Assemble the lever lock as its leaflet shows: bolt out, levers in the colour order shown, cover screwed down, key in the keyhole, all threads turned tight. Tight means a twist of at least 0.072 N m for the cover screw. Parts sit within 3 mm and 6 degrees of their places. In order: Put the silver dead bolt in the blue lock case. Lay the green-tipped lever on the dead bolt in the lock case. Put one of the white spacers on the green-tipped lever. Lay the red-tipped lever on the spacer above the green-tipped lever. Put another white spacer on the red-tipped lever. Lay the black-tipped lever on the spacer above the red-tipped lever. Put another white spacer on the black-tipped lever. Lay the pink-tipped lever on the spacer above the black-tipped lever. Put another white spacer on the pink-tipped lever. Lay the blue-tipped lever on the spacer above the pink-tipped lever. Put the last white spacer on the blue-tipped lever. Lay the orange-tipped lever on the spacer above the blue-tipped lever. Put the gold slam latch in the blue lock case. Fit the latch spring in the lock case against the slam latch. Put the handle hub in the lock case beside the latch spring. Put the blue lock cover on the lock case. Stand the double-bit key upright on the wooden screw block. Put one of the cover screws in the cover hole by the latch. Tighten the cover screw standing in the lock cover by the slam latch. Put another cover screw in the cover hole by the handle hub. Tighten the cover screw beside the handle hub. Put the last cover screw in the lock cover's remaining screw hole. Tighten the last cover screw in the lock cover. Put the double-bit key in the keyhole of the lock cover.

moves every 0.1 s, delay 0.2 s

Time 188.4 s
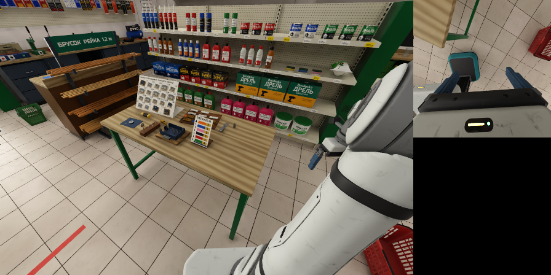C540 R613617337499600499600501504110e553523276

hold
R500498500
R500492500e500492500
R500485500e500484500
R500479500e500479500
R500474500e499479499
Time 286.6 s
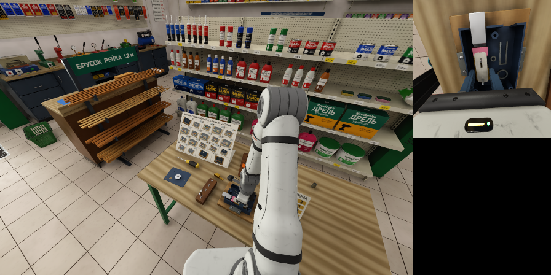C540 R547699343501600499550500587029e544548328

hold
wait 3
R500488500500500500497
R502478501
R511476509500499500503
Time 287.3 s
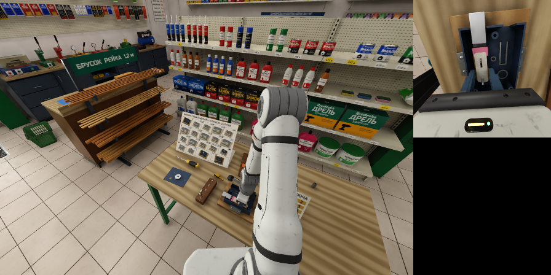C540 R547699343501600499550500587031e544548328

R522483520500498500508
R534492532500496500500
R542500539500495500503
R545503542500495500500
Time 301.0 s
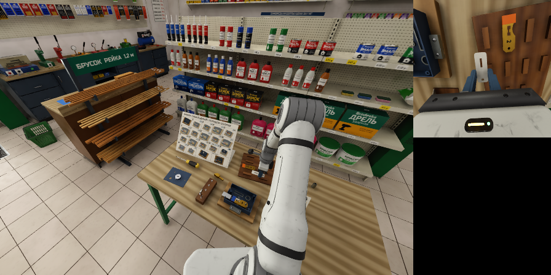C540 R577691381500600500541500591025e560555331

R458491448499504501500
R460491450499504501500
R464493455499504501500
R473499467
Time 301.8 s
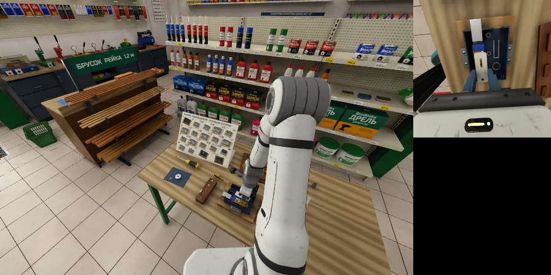C540 R548686344500600499550501587025e544539316

R500508500
R501505500
hold
R500501501
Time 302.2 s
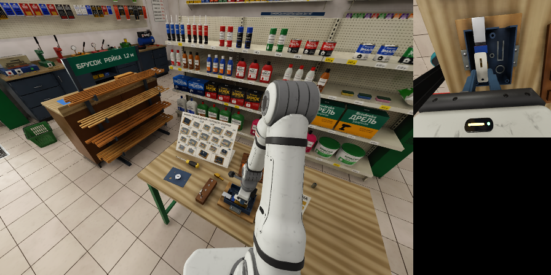C540 R547691343500600499550501587025e544542321

hold
hold
R500500500
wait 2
R500504500
R500507500
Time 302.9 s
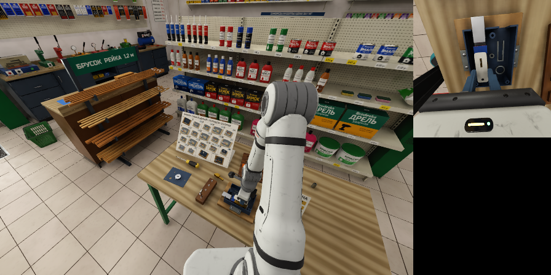C540 R547692343500600499550501587025e544543322

R500508500
R500508499
R500508499
R500507500
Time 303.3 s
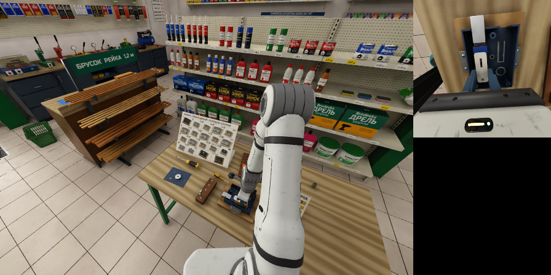C540 R547694343500600499550501587025e544545324

R500505500
hold
hold
hold
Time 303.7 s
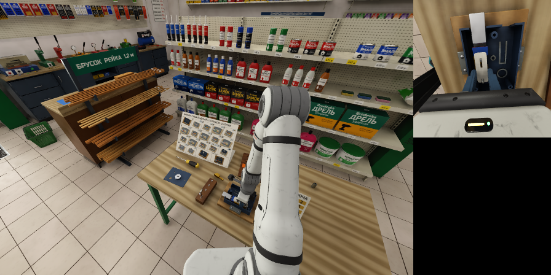C540 R547698343500600499550501587025e544547327

R500500500500500500510
R500500500500500500504
hold
R500500500500500500496
hold
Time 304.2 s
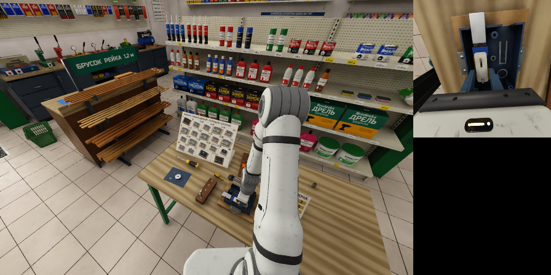C540 R547698343500600499550501587035e544547327

hold
hold
R500499500500500500497
hold
R500500500
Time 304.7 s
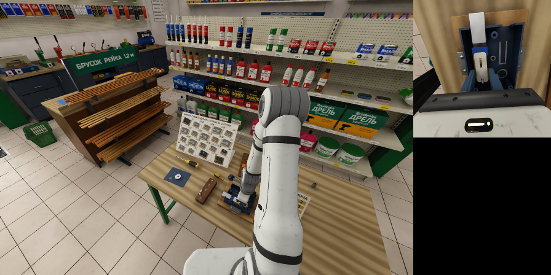C540 R547698343500600499550501587031e544547327

hold
hold
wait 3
R500487500
R501476503500500500503
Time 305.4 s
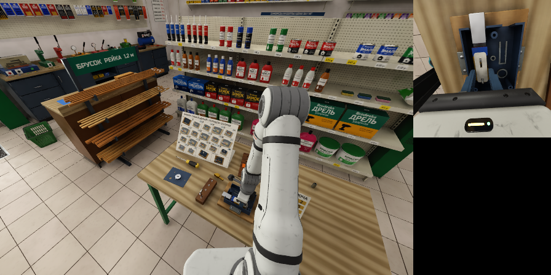C540 R547698343500600499550501587030e544547327

R508478518500498500500
R517488538500497500507
R523497553500496500500
R525501558500495500510
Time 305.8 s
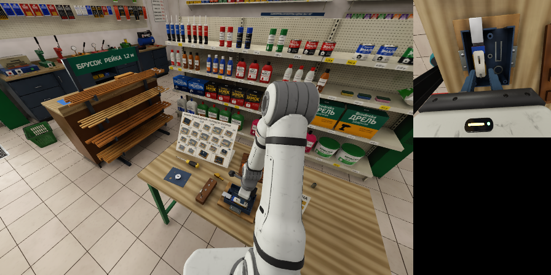C540 R548690347500600499549501587030e545542322

R526502560500495500500
R527503561501495499500
R526504561501495499500
R526503560501494500500
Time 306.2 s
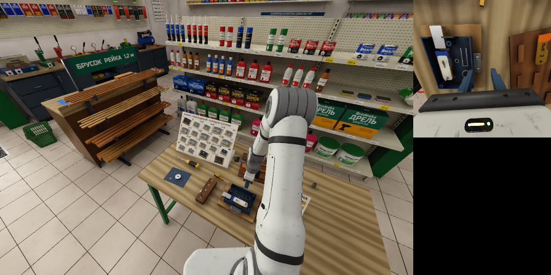C540 R559690371499600499543501590040e550549328

R525502557501495500500
R522503551501496500500
R515507537
R509510522
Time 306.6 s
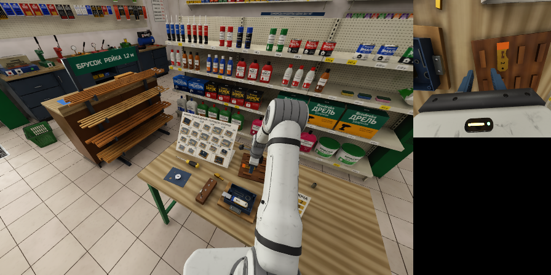C540 R570691396499600499536501593040e555562338

R505511510
R502509503
R500507500
R499504499
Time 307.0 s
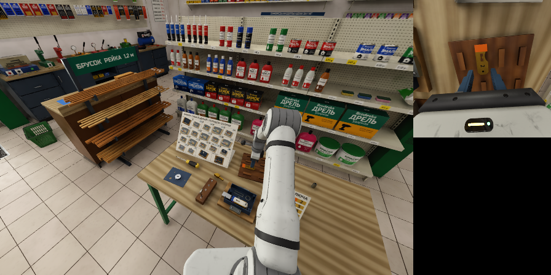C540 R574695408499600500534501594040e557571344

hold
hold
R500500500
hold
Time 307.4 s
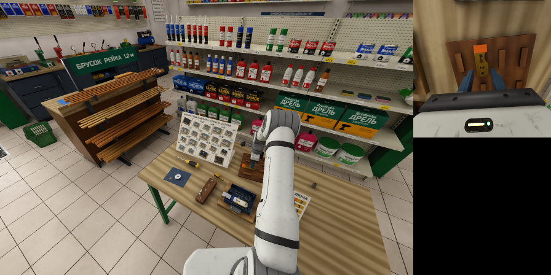C540 R574697408500600500534500594040e558572344

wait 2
R500508500
R500516500
R500517500
R500512500
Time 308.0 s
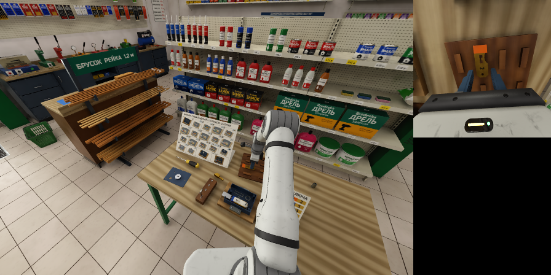C540 R574700408500600500534500594040e558573345

R500506500
R500503500
R500501500
hold
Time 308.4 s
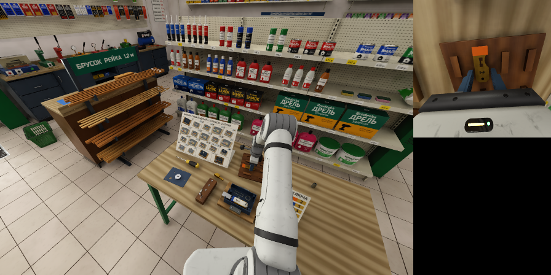C540 R574704408500600500534500594040e558577347

R500500500500500499496
hold
R500500500500500500500
R500499499500500500496
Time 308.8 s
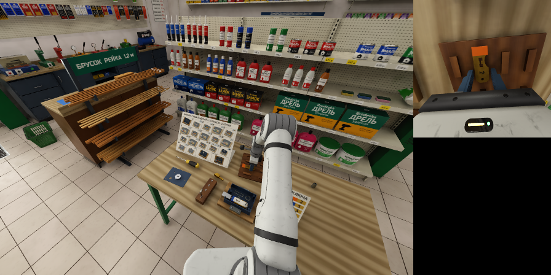C540 R574705408500600500534500594036e558577347

hold
R500499500500500500496
hold
R500500500500500500496
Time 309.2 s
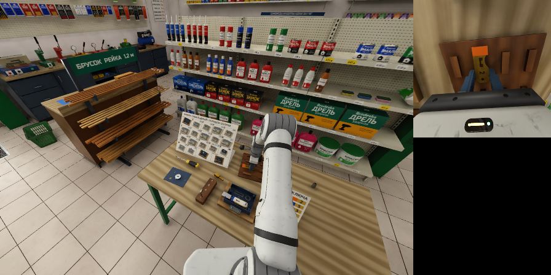C540 R574705408500600500534500594032e558577347

hold
R500500500500500500505
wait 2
R500487500
R499475496
R491473479500502500500
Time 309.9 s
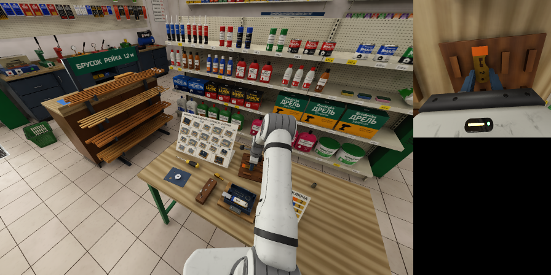C540 R574705408500600500534500594031e558577347

R483479460500503501500
R478483448500504501500
R476486442499505500500
R474488439499505500500
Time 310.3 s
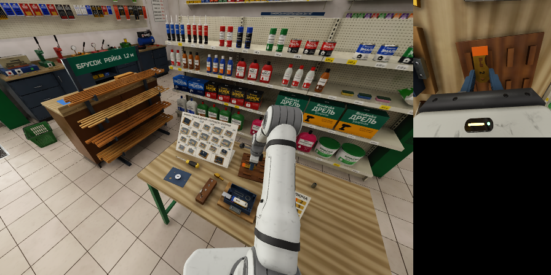C540 R571695399500600500536500593031e556565340

R474489439499505500500
R474489439499505501500
R475489439499505501500
R476489442499505501500
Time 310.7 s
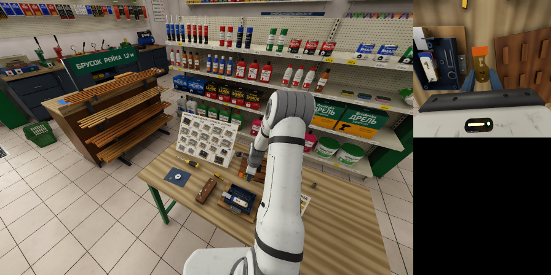C540 R560689374500600500543500590031e550550329

R478491448499504500500
R484498462499502500500
R490506477
R495512490
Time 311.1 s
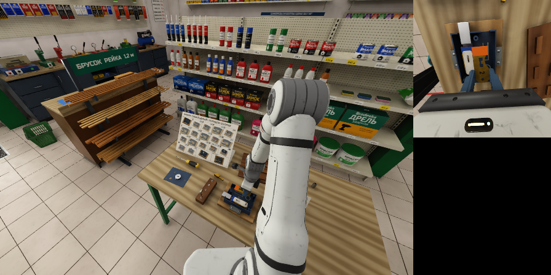C540 R550685349500600500549500587031e545539317

R498514497
R500512500
R501508501
R500504500
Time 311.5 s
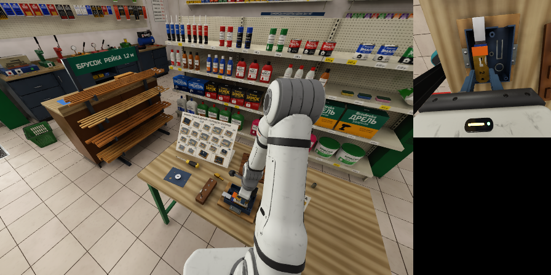C540 R547689343500600499549501587031e544541319

R500502500
R500501500
hold
hold
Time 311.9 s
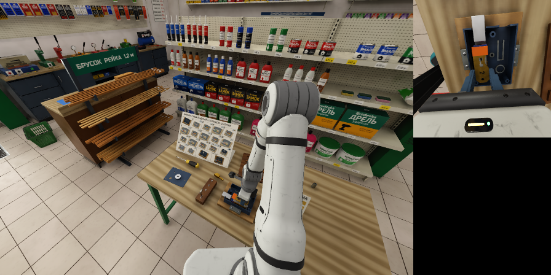C540 R547692343500600499549501587031e544542321

hold
hold
R500504500
R500508500
R500508500
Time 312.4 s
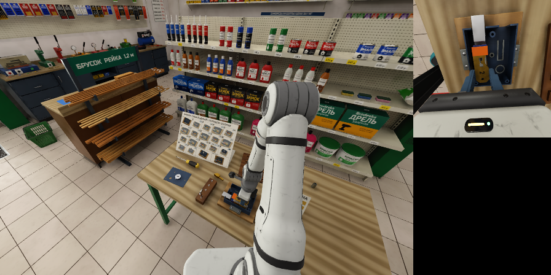C540 R547692343500600499549501587031e544543322

R500507500
R500508499
R500508500
R500505500
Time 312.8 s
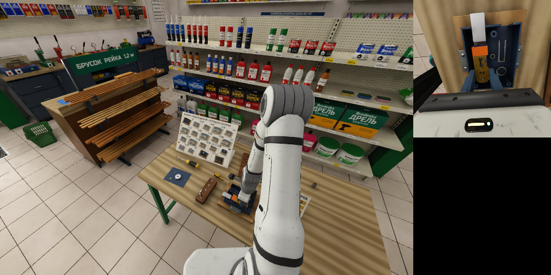C540 R547696343500600499549501587031e544545325

hold
R500500500
hold
hold
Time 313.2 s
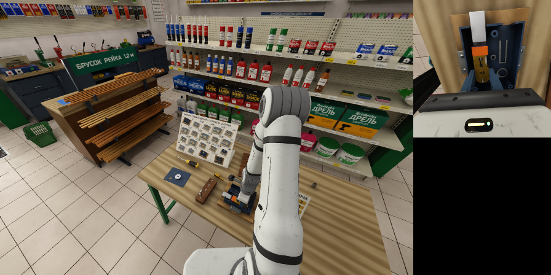C540 R547698343500600499549501587031e545547327

hold
R500500500500501500510
R500500500500501500504
hold
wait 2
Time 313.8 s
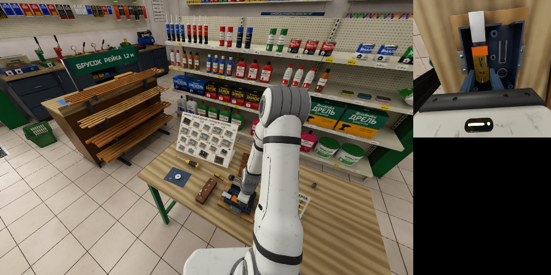C540 R547698343500600499550501587038e545547327

hold
hold
hold
R500486500
R499475501500503500500
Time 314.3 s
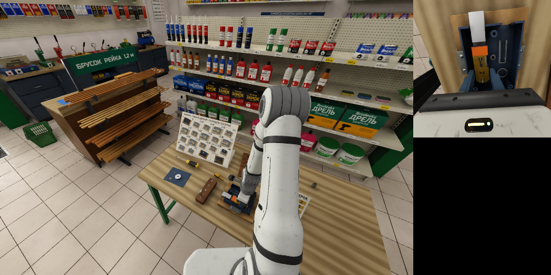C540 R547698343500600499550501586035e545547327

R495477508500518500500
R490487517500536500496
R488496524500547501500
R487500524500551501500
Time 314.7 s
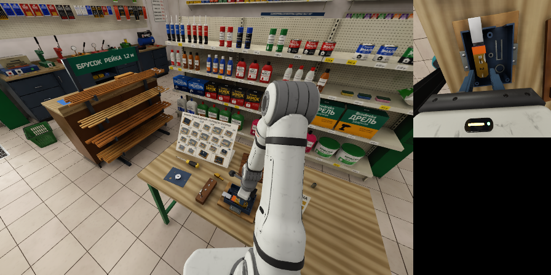C540 R546690345500600499559501580035e543542321

R487501524500552500500
R486501524500553500500
R486501524500553500500
R487500523500553501496
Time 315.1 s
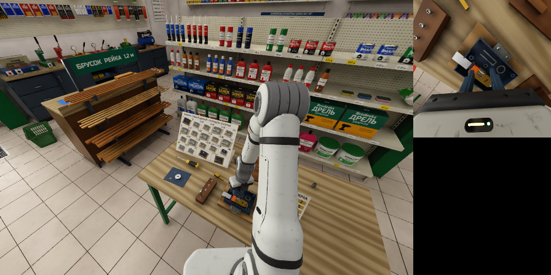C540 R541689355500600500598500520035e539543323

R488500522500553501495
R488501522500553500500
R489501521500552500500
R489501520501552500500
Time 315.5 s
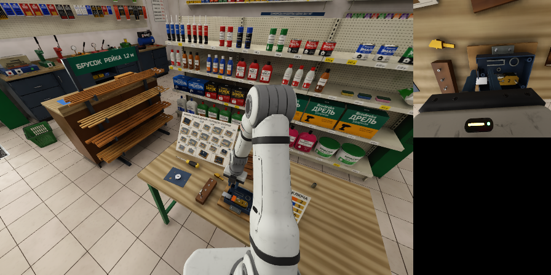C540 R535690365500600499583500444026e535546326

R489500520501553500500
R489500519500553501500
R490500519501553501500
R490501519501551500500
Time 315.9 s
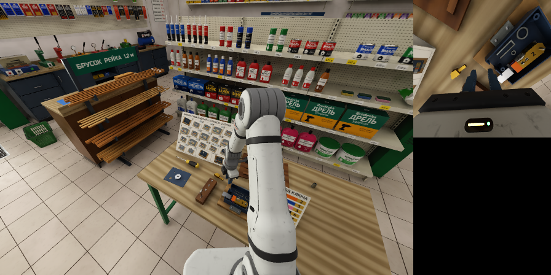C540 R530690374500600500520499402026e532549330

R487502523500545500500
R485503527500535501500
R489510521500520501500
R494517511501507500500
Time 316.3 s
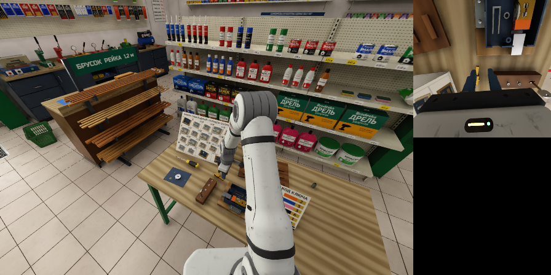C540 R526690383500600500448500414026e529553333

R498517503
R499511501
R500506500
R500503500500500500500
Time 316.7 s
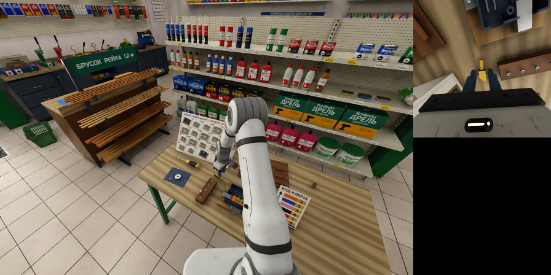C540 R522696388500600500434500425026e527559338

R500502500
hold
hold
hold
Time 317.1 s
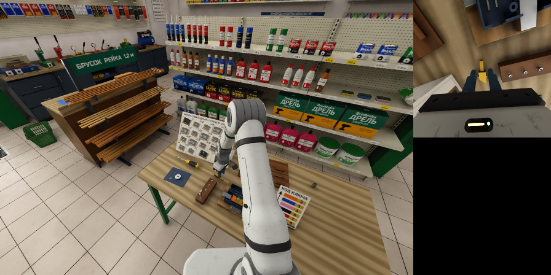C540 R522698389500600500434500425026e527561339

hold
R501511500
R501521501
R500522501
R500517500
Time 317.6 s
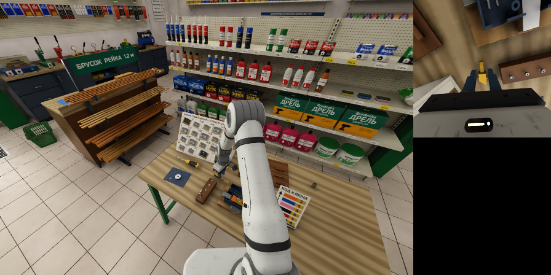C540 R522701389500600500434500425026e527562340

R500509500
R500503500
hold
R500500499500500500474
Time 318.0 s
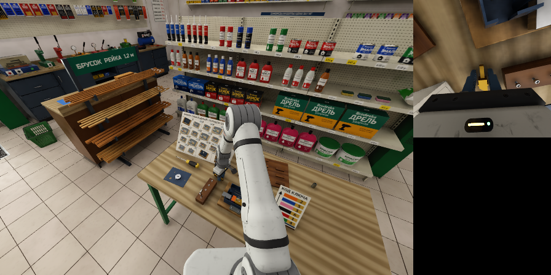C540 R522708389500600500434500425026e527568344

R500500500
hold
hold
hold
hold
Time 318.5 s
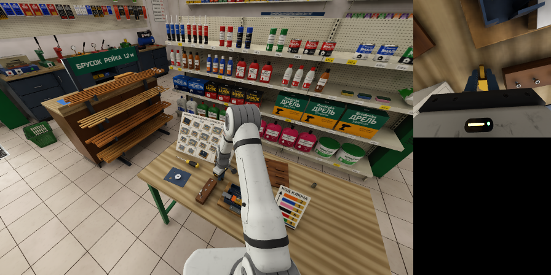C540 R522708389500600500434500425016e527568344

hold
hold
R500487500
R501474498
R505460492500499500500
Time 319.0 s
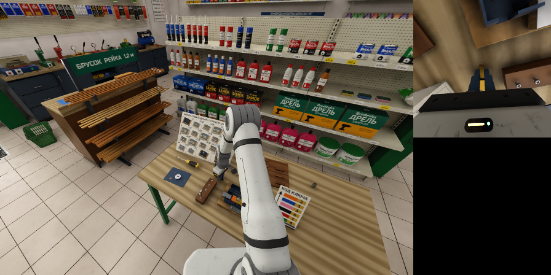C540 R522708389500600500434500425009e527568344

R511455483500497500500
R521463469500493501500
R529477456499490501500
R532485453499489500500
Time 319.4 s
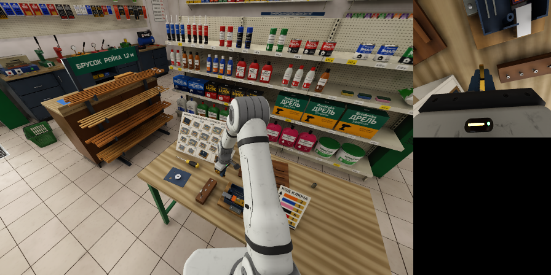C540 R525693386500600500435500424009e529556335

R529487457499489500500
R521495468500493500500
R513503480
R506511492
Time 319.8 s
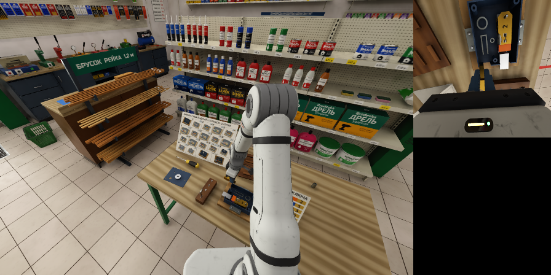C540 R537685367499600500448499415009e537544323

R501515498
R500513500
R500510499
R500506500
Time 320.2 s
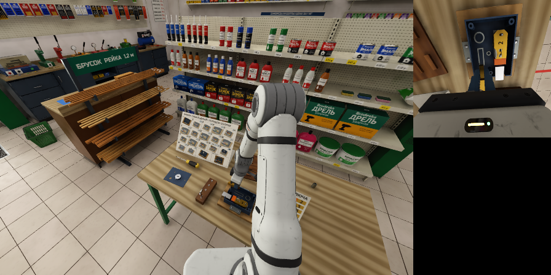C540 R541689362499600500450499414009e539545324

R500503500
R500501500
hold
R500500500
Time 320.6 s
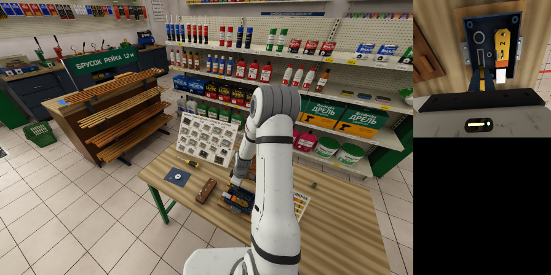C540 R541692362499600500450499414009e539547327

hold
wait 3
R500502500
R500505500
R500506500
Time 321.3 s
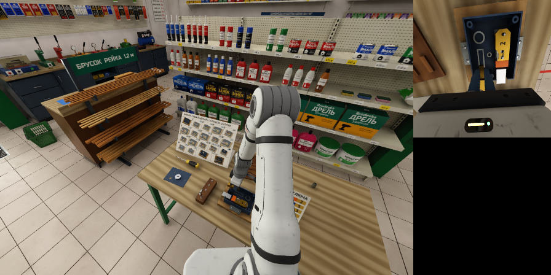C540 R541692362499600500450499414009e539547327

R500505500
hold
R500501500
hold
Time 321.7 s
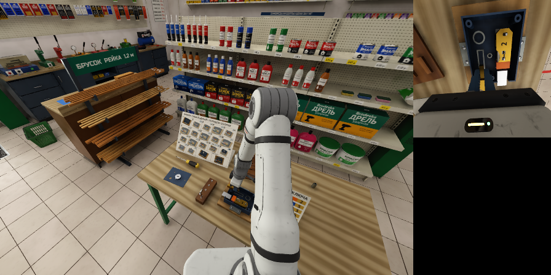C540 R541695362499600500450499414009e539549329

hold
hold
R500507500
R500514500
R500514500
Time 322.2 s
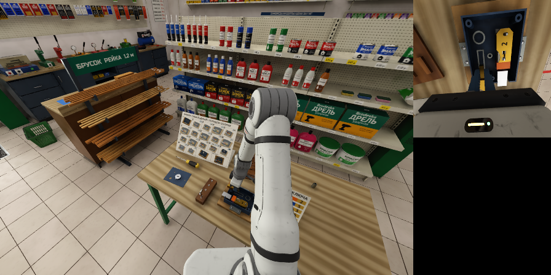C540 R541695362499600500450499414009e539549329

R500510500
R500506500
R500504500
R500502500
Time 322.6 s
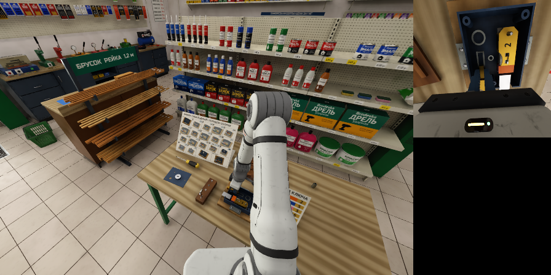C540 R541701362499600500450499414009e539553333

R500501500
hold
hold
R500501500499500500510
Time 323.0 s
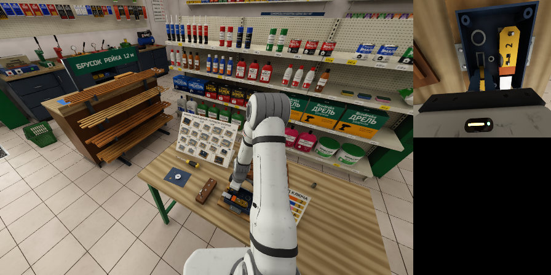C540 R541702362499600500450500414009e539554334

R500501500500500500507
hold
hold
hold
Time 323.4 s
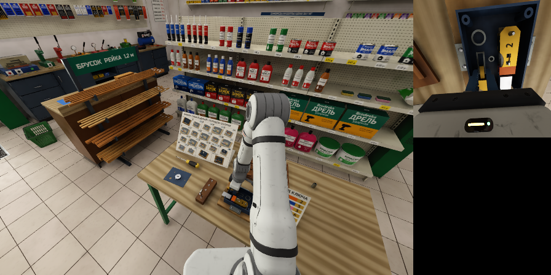C540 R541702362499600500450499414019e539554334

hold
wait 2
R500488500
R500475500500499500500
R499465503500496500500
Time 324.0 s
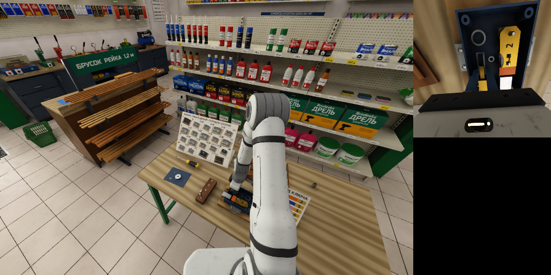C540 R541702362499600500450499414017e539554334

R498462510500492500503
R495462526499481500500
R492463540499469500504
R490463548500463500500
